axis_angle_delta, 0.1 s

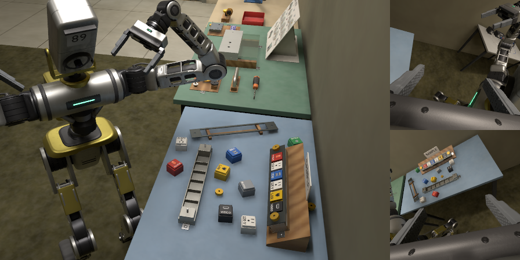R 326 -229 1254, 41 66 -63, 71 -66 -23, 110. L 248 134 1255, 31 -79 -53, -80 -52 30, 110. Base. Camera 1242 -223 1747, -70 41 -58, 50 87 1

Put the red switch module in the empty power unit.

right position: 0.0 0.0 0.0
left position: -0.1 0.0 0.0
base: 0.1 0.0 6.9
